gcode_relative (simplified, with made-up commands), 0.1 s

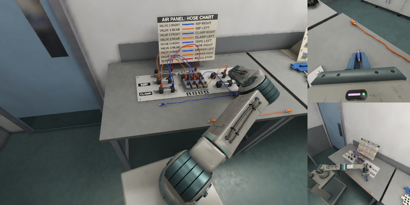R 340 -642 15, -58 -52 -63, -67 75 0, 17. Base. Camera -3 127 657, 61 -19 -77, -30 -96 0

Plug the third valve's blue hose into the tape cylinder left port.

G91 G1 X0.0 Y0.0 Z0.0 A0.0 B0.0 C0.0 S0.3
